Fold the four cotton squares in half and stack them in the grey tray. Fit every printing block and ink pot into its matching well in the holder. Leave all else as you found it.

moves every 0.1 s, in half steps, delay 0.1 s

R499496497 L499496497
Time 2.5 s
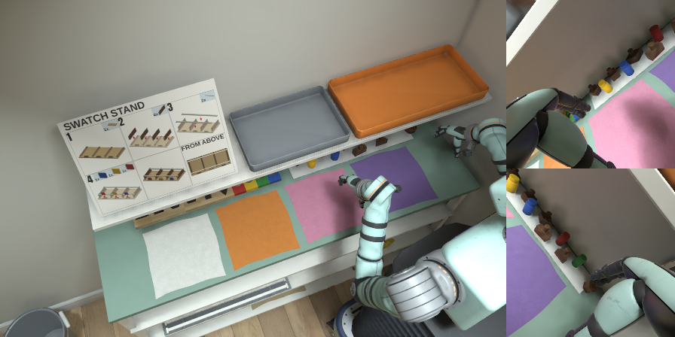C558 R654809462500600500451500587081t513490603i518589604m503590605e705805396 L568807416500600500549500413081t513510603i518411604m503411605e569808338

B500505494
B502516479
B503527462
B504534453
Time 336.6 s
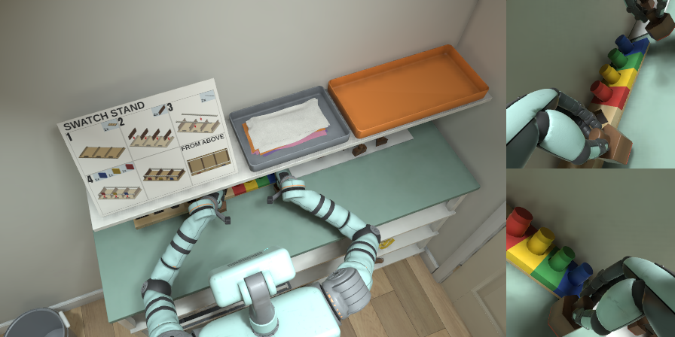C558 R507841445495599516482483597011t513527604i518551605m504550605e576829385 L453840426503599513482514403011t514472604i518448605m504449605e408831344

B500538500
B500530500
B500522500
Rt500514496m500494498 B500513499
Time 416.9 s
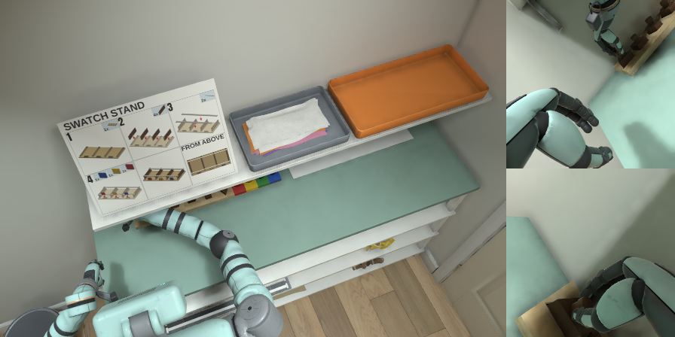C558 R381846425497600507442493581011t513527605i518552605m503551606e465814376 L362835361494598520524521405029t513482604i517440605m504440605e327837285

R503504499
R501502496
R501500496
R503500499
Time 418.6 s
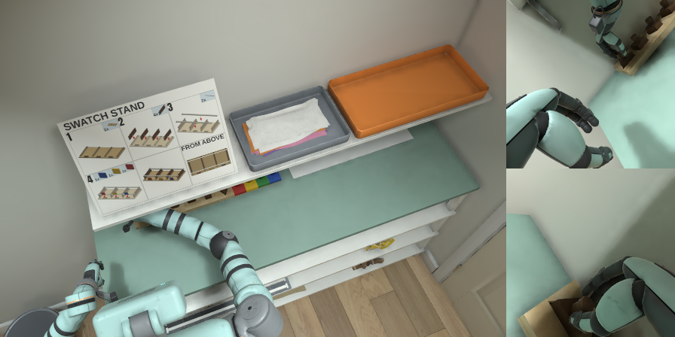C558 R380847425497600506442493581026t513520605i518559605m503558605e465815376 L362835361494598520524521405029t513482604i517440605m504440605e327837285

Ri500501500
hold
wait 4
Re494506493
Re484522481
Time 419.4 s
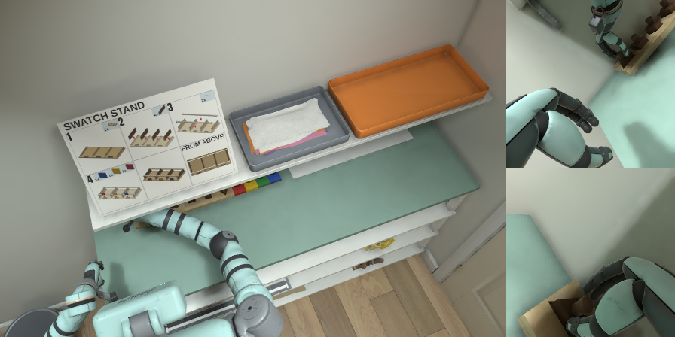C558 R380847425497600506442493581035t513515605i518563606m503563605e465815376 L362835361494598520524521405029t513482604i517440605m504440605e327837285

Re476532472
Re472532466
Re470528465
R503494497
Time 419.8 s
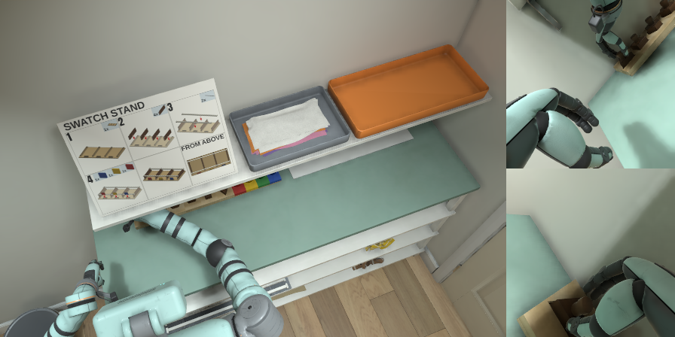C558 R380847425496600506442493581036t513515605i518563606m503563605e460821370 L362835361494598520524521405029t513482604i517440605m504440605e327837285

R503492497
R503482499
R503476497e502486511
R505474493502500501500e511486515
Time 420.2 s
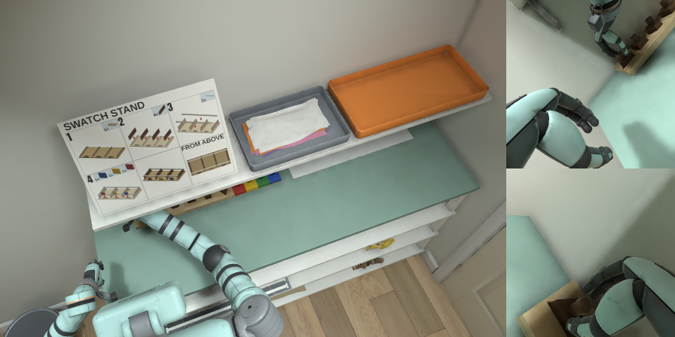C558 R381846425497600506442493581036t513515605i518563606m503563605e458823368 L362835361494598520524521405029t513482604i517440605m504440605e327837285

R512474490501502503500e520492516
R522476481503502503500e527508508
R533480474503502503500
R549482467503504503500
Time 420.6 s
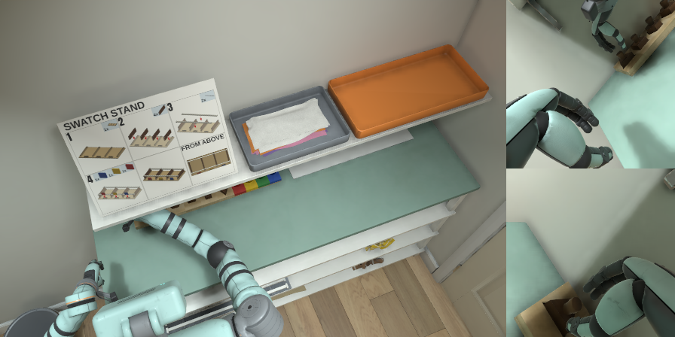C558 R383841422495600508443490582036t513515605i518563606m503563605e463823370 L362835361494598520524521405029t513482604i517440605m504440605e327837285

R563488462501506503500
R571490460501506503500
R574492462502506501500
R575492460502508501500
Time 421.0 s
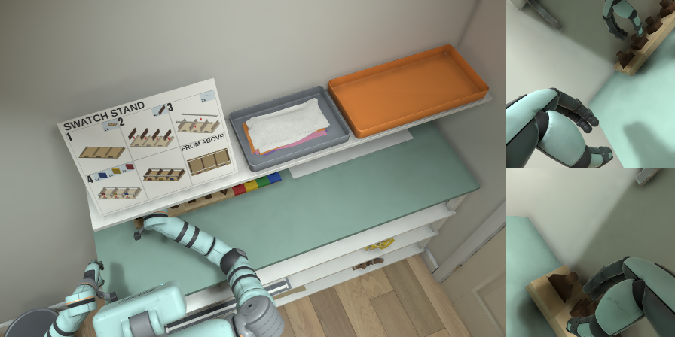C558 R395838415493599511447487584036t513515605i518563606m503563605e472832367 L362835361494598520524521405029t513482604i517440605m504440605e327837285

R575492460502508501500
R574492462502508501500e541534475
R574492462503508499500e541530475
R571494465503506499500
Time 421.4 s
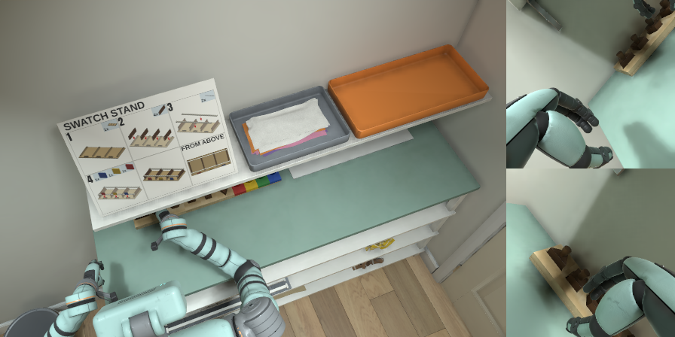C558 R411837406491599514452484586036t513515605i518563606m503563605e482842361 L362835361494598520524521405029t513482604i517440605m504440605e327837285

R570496468500506500500
R569496470500506500500
R569496470502506501500
R569496470502506501500
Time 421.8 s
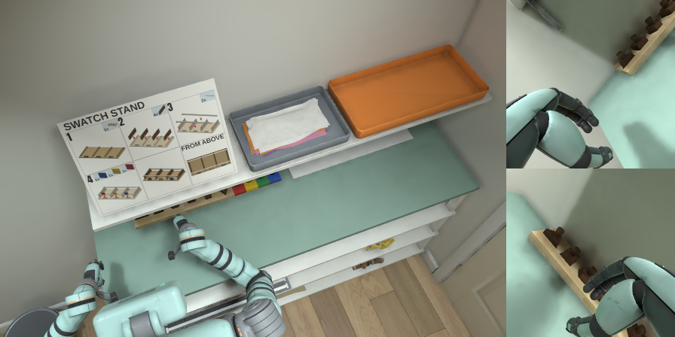C558 R427836399491598516456482588036t513515605i518563606m503563605e491848354 L362835361494598520524521405029t513482604i517440605m504440605e327837285

R569496470503508499500
R569496470503508499500
R566496472502506501500
R545484483506502502500e455532432
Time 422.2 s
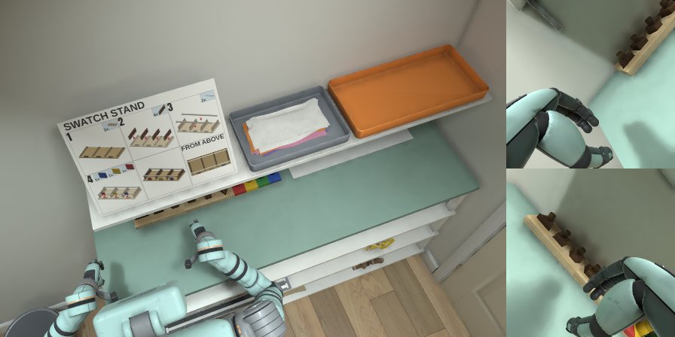C558 R442835393491598519460479589036t513515605i518563606m503563605e500853346 L362835361494598520524521405029t513482604i517440605m504440605e327837285

R529488492504502501500e339540382
R521508491497504497500e332518385
R512512492496504494500e413498442
Re477496487
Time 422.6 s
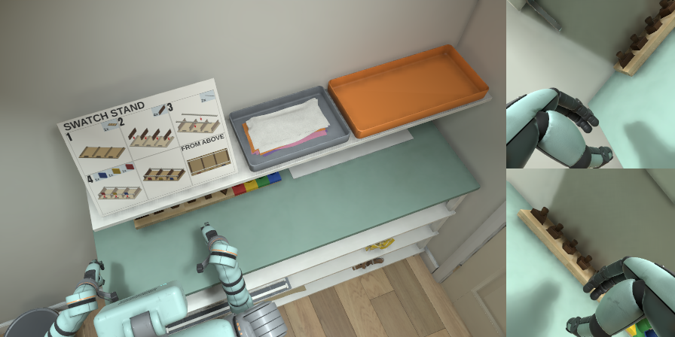C558 R449835390490598520462478590036t513515605i518563606m503563605e478859325 L362835361494598520524521405029t513482604i517440605m504440605e327837285

L504496500500500500500
hold
hold
E497498
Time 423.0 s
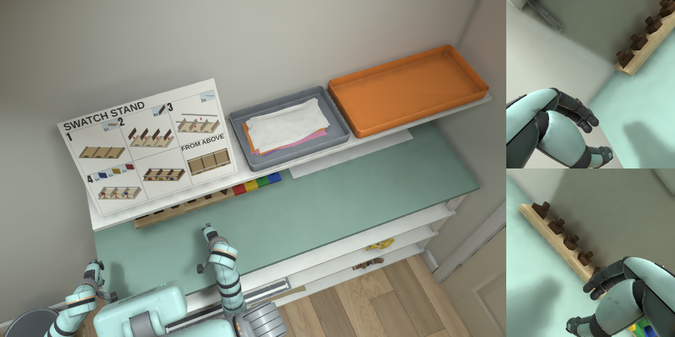C558 R450835390492598519463479590036t513515605i518563606m503563605e475858323 L362835361494598520524521405029t513482604i517440605m504440605e327837285

E479485
E449462
E416438
E393421
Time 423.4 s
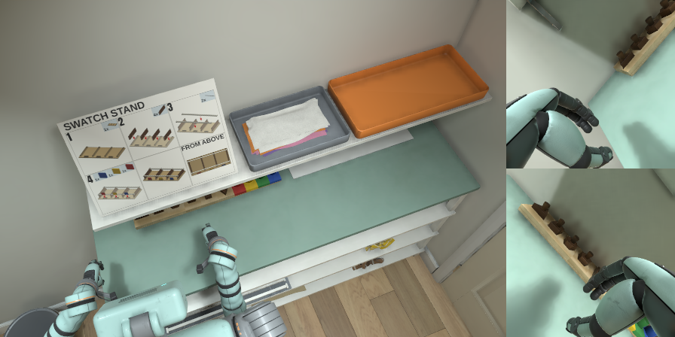C558 R450835390492598519463479590036t513515605i518563606m503563605e475858323 L362835361494598520524521405029t513482604i517440605m504440605e327837285

E387417
E400426
E431449
hold
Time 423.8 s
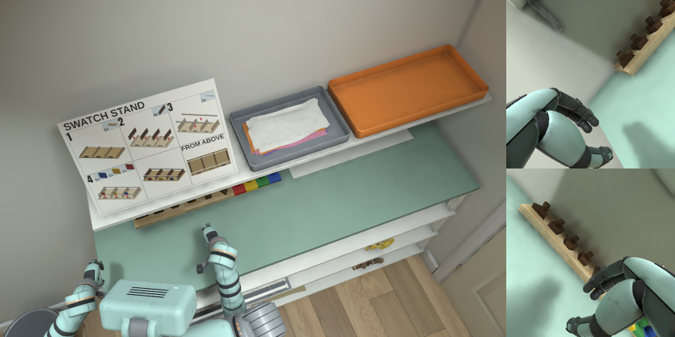C558 R450835390492598519463479590036t513515605i518563606m503563605e475858323 L362835361494598520524521405029t513482604i517440605m504440605e327837285

hold
hold
hold
hold
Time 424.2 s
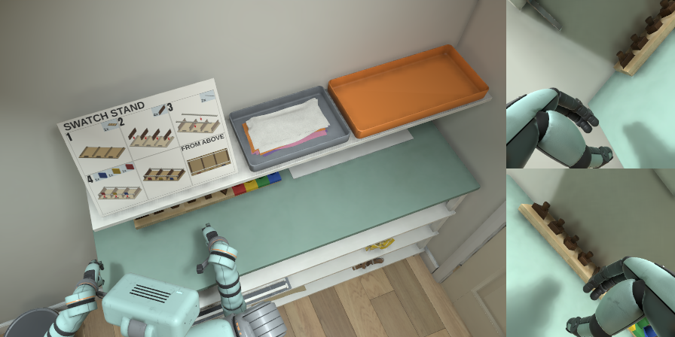C558 R450835390492598519463479590036t513515605i518563606m503563605e475858323 L362835361494598520524521405029t513482604i517440605m504440605e327837285

hold
hold
hold
hold
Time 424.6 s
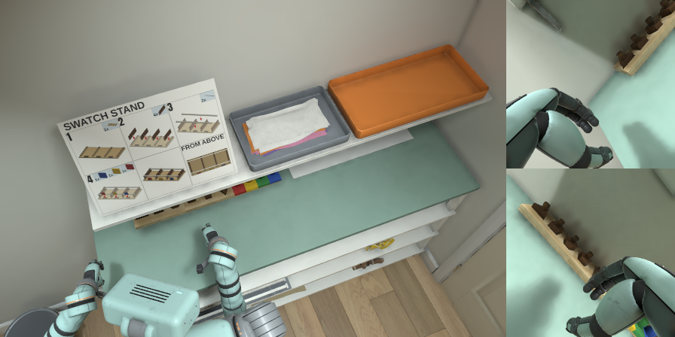C558 R450835390492598519463479590036t513515605i518563606m503563605e475858323 L362835361494598520524521405029t513482604i517440605m504440605e327837285

hold
hold
hold
hold
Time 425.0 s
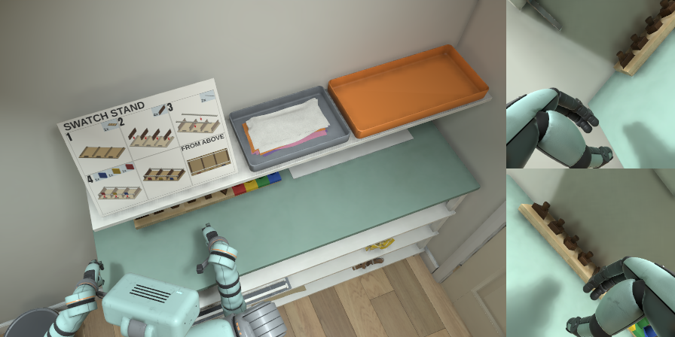C558 R450835390492598519463479590036t513515605i518563606m503563605e475858323 L362835361494598520524521405029t513482604i517440605m504440605e327837285

done
